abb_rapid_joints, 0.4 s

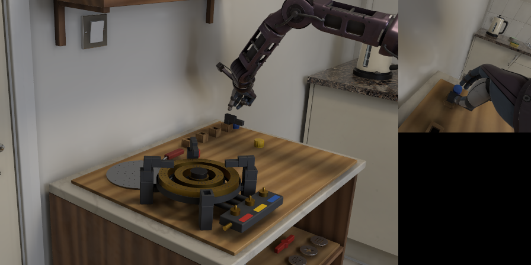R joints -33 109 -66 72 -64 34 -18, 11 -725 100, 0 -42 -91, -100 0 0, 25, tips 13 21 105, 20 58 105, 5 58 106, -8 33 55, -17 32 50. Torso joints 757. Base. Camera 1424 184 613, -75 -56 -34, -61 79 5
MoveAbsJ [-32.8,108.8,-66.2,71.8,-63.7,34.1,-18.1], vmax, fine, tool0;
g_MoveTo 24.9;
Set_thumb [12.8,20.5,104.9];
Set_index [19.9,58.0,105.2];
Set_middle [5.3,58.0,105.5];
Set_ring [-7.9,33.5,55.2];
Set_little [-17.4,32.4,49.8];
Set_torso [757.5];
Set_base [0.0,0.0,0.0];

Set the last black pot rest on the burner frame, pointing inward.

MoveAbsJ [-36.3,102.2,-57.8,66.4,-70.3,37.8,-14.1], vmax, fine, tool0;
g_MoveTo 9.2;
Set_thumb [12.9,29.9,105.0];
Set_index [19.9,50.8,105.3];
Set_middle [5.3,49.3,105.7];
Set_ring [-8.0,33.5,55.3];
Set_little [-17.2,32.4,49.8];
Set_base [0.1,0.0,0.0];
